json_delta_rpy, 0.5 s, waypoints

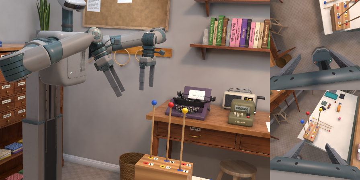R 551 -297 445, 47 17 -87, 34 -94 0, 95. L 508 117 404, 0 0 -100, 0 -100 0, 128. Camera 1140 -1491 705, -39 90 -19, 91 41 5

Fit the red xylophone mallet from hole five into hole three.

{"right": {"position": {"x": 92.7, "y": 86.2, "z": 7.0}, "rotation": {"roll": -0.1, "pitch": 0.0, "yaw": 0.0}, "grip": 0.27}, "left": {"position": {"x": 1.1, "y": 0.5, "z": -0.5}, "rotation": {"roll": -0.1, "pitch": 0.0, "yaw": 0.0}}}
